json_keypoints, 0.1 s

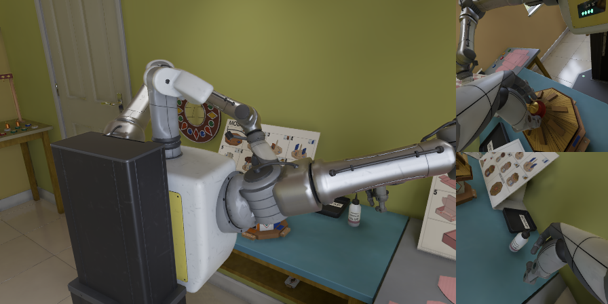R 577 -402 97, 0 0 -100, 82 58 0, 8, tips 17 33 122, 18 68 124, 7 47 80, -11 44 71. L 451 -59 158, 0 1 -100, 48 87 1, 37, tips 14 -24 134, 26 -77 135, 7 -77 135, -11 -44 71. Base. Camera -507 -497 650, 81 48 -33, 50 -86 -3
{"right": {"points": [576.3, -402.0, 216.7, 564.9, -410.0, 96.6, 588.1, -393.6, 96.7], "thumb": [16.8, 32.9, 121.8], "index": [18.4, 68.4, 123.6], "middle": [7.1, 46.6, 79.8], "ring": [-10.6, 43.7, 71.3]}, "left": {"points": [451.6, -60.6, 277.9, 464.8, -34.3, 158.2, 437.4, -83.8, 157.6], "thumb": [14.2, -24.1, 134.0], "index": [25.7, -77.0, 135.5], "middle": [6.7, -77.0, 135.3], "ring": [-10.8, -43.7, 70.9]}, "base": [0.0, 0.0, 0.000]}

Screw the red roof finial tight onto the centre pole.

{"right": {"points": [576.2, -401.7, 216.7, 565.1, -409.8, 96.6, 588.2, -393.6, 96.7], "thumb": [16.9, 32.7, 121.8], "middle": [7.0, 47.0, 80.0], "ring": [-10.6, 43.7, 71.4]}, "left": {"points": [450.0, -60.2, 278.3, 452.2, -31.0, 158.5, 448.2, -88.1, 158.1], "thumb": [14.3, -23.9, 134.1], "index": [25.6, -77.1, 135.5], "ring": [-10.8, -43.7, 70.7]}, "base": [0.1, 0.1, 0.000]}
